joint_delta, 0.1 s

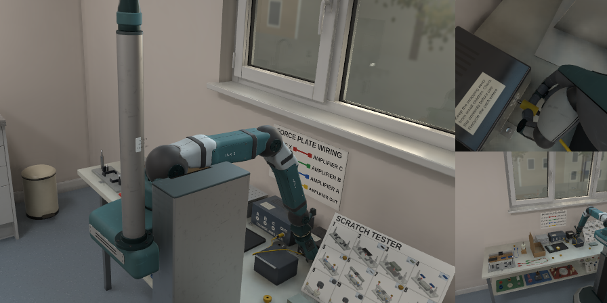R joints 97 81 75 4 95, 13 -615 32, 55 -39 -73, -81 -4 -59, 3, tips 19 34 106, 18 58 107, 6 45 63. Torso joints 872. Base. Camera -869 639 1012, 69 -63 -36, -66 -75 6

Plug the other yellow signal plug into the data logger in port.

R500505485509500497t500507497i501494497m500499500 B500500500
